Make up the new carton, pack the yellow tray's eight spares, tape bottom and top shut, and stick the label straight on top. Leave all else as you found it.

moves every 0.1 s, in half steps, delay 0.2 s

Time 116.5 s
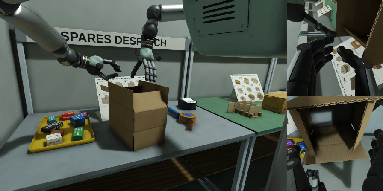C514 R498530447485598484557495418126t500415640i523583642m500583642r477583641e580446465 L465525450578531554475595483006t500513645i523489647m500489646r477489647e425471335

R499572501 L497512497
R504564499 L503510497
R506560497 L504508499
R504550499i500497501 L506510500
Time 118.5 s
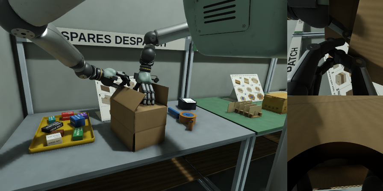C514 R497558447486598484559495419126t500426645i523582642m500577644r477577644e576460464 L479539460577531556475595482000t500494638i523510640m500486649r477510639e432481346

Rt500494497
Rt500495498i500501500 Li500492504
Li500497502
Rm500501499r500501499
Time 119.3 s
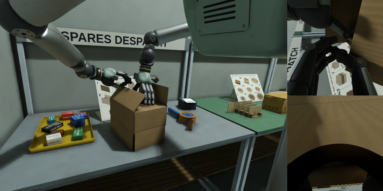C514 R497558447486598484559495419126t500418641i523583642m500581642r477581642e576460464 L479539460577531556475595482000t500499642i523497647m500488649r477497646e432481347

Lt500495498i500502499
Rt500499499 Lt500494497i500502499m500517493r500502500
Lt500496498i500501500m500516493r500501500
Lt500499500i500498501m500514495r500498501
Lt500501501i500497502m500513495r500497501
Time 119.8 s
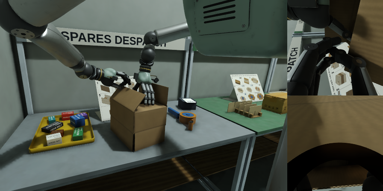C514 R497558447486598484559495419126t500417640i523583641m500582642r477582642e576460464 L479539460577531556475595482000t500496640i523503643m500488650r477504643e432481346

Rt500501500i500499500m500499500r500499500 Lt500502501m500512495r500497501
Rt500502502i500498501m500498501r500498501 Lt500502501i500497501m500512495r500497501
Rt500504502i500497501 Li500499500r500499501
Rt500506503i500496502m500497501r500497501 Lt500498499i500501499m500514494r500501499
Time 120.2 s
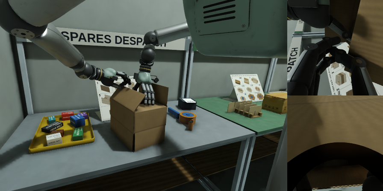C514 R497558447486598484559495419126t500417640i523583641m500582642r477582642e576460464 L479539460577531556475595482000t500497641i523501645m500488650r477501644e432481346

Rt500505503m500498501r500498501 Lt500496498i500503499m500515494r500503499
Rt500503502i500497501m500499500r500499500 Li500502499
Rt500502501i500498501m500501499r500501499 Lt500496498
Rt500501500m500502499r500502499 Lt500499500i500499500m500514494r500499500
Ri500499501
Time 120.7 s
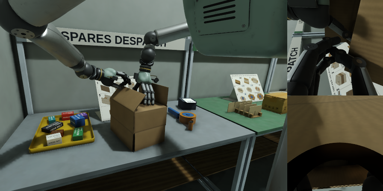C514 R497558447486598484559496419126t500418641i523583641m500580642r477580642e576460464 L479539460577531556475595482000t500497640i523502644m500488650r477503644e432481346

Rt500500501
R504500499t500508504i500492504m500491505r500493504 Lt500497499i500501500m500515494r500501500
R508476500t500518508i500487506m500486507r500487506 Lt500496498
R511448503t500530510i500482508m500481508r500482508 Lr500501500
R517428506t500536509i500480507m500480506r500481506e517452509 Lt500501501i500498501m500512495r500498501
R524416508t500530505i500484505m500484504r500485504e525446509 Lt500503502i500497501r500497501
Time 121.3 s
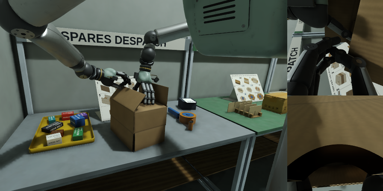C514 R498555447486598484559495419126t500426645i523576645m500572647r477573646e578457465 L479539460577531556475595482000t500496640i523502644m500488650r477503644e432481346

R531410507t500481494i500504498m500509496r500507497 Lr500497501
R537408510499502499500t500476493i500505497m500510495r500508496 Lt500501501
R534422512490516504500t500479493i500502497m500507496r500505496 Lt500499500i500501500m500513495r500501500
R528442512478532512500t500497496i500494498m500496498r500495498 Lt500498499m500514494
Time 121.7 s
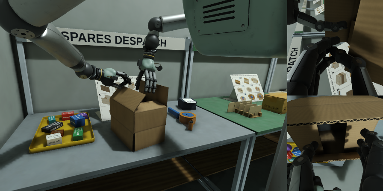C514 R503537449486598484558495419102t500442651i523564649m500562650r477563649e586446467 L479539460577531556475595482000t500497641i523500645m500488650r477500645e432481346

R522466512464552517500t500506498i500491499m500492499r500492499 Lt500499500m500513495
R517486512450568520500t500509500i500490500m500490500r500490500 Lt500504502i500498501m500511496r500498501
R515496510439572519500t500510500i500490500m500489500r500490500
R512496510433570516500t500510500i500489500m500489500r500489500 Lt500505503i500497501m500510496r500497501
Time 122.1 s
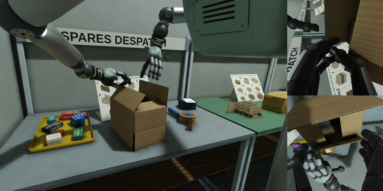C514 R507526451470591472532482407108t500434645i523558647m500560647r477559647e606452469 L479539460577531556475595482000t500497641i523501645m500488650r477501645e432481346

R511498509427564513500t500508500i500489500m500489500r500488500 Lt500502501i500499500m500511495r500499500
R510498507422558510500t500508499i500488500m500489500r500488500e573562478 Lt500501500i500501499m500512495r500501499
R510500507416552507500t500508499i500488500m500488500r500488500 Lt500499500i500502499
R508502506415544506500t500508500i500488500m500488500r500488500 Lt500496498i500504498m500515494r500504498
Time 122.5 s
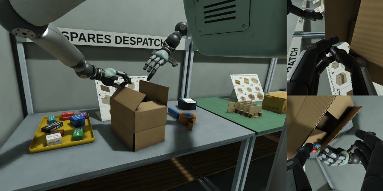C514 R509525453441566454490437423085t500444646i523546647m500547647r477546647e626466466 L479539460577531556475595482000t500498641i523499646m500488650r477499646e432481346

R507508504428532502500t500509500i500488500m500488500r500488500 Lt500494497i500504498m500516493r500504498
R504508502449520501500t500509500i500488500m500488500r500488500 L503502497t500496498i500502499m500515494r500502499
R501510499472510502500t500509500i500488500m500488500r500488500 Lt500498499m500514494
R499510496t500510500i500488500m500488500r500488500
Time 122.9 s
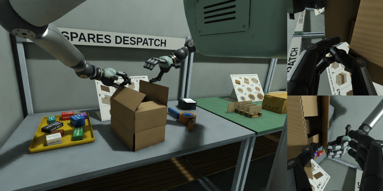C514 R510525454425536445475407473061t500455645i523532647m500533647r477532647e634478460 L479539460577531556475595482000t500497640i523502644m500488650r477502644e432481346

R497510494499500501500t500510500i500488500m500488500r500488500
R496512496t500511500i500488500m500488500r500488500 Lt500498499
R497512497t500512500i500494500m500494500r500495500
R499514496t500505500i500494500m500494500r500494500
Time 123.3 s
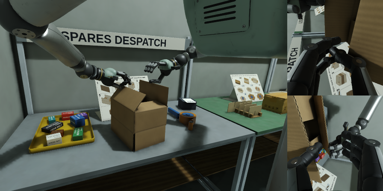C514 R510527454423531444475405482036t500466645i523518647m500519647r477519647e634480460 L479539460577531556475595482000t500497640i523502644m500488650r477502644e432481347

R496516493t500505500i500494500m500494500r500494500
R495520491t500505500
R492524491t500504501i500494500m500494500r500494500
R489524488t500503501i500495500m500494500r500494500 Lm500515494
